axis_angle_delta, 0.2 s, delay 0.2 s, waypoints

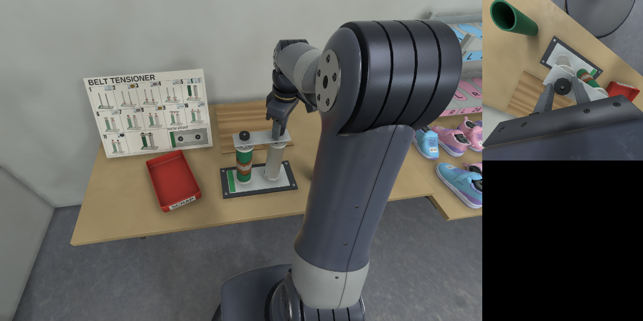R 502 -40 243, 0 0 -100, -77 64 0, 38. Base. Head -8 51. Camera 16 143 729, 62 -9 -78, -14 -99 0

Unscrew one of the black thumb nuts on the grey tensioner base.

position: 0.0 0.0 0.0; rotation: -0.01 -0.01 -1.00 36.1; gripper: 3.7
base: 0.0 -0.1 0.0
head: -0.1 -0.1
